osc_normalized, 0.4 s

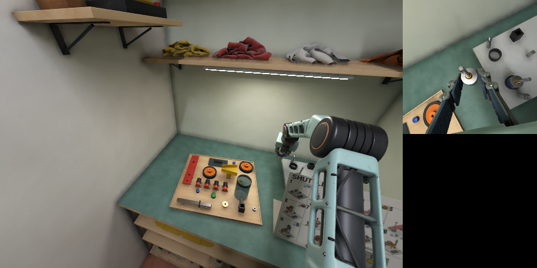R 791 -62 172, 51 -11 -85, -21 -98 0, 35. Base. Camera 4 164 756, 78 28 -56, 33 -94 0

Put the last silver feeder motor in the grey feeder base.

[0.255, -0.488, -0.144, 0.010, 0.004, 0.062, 1.00, 0.000, 0.000, 0.000]
